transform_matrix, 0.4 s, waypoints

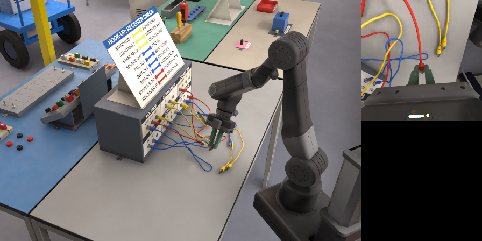R 384 196 94, -21 42 -88, -90 -44 0, 14. Camera -656 863 1136, 72 -36 -60, -44 -90 0
matrix: 0.388 -0.897 -0.211 0.384 -0.790 -0.442 0.424 0.196 -0.474 0.002 -0.881 0.094; gripper: 0.014

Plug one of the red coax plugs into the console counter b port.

matrix: -0.011 -1.000 0.006 0.516 -0.880 0.012 0.474 0.140 -0.474 0.000 -0.880 0.128; gripper: 0.000
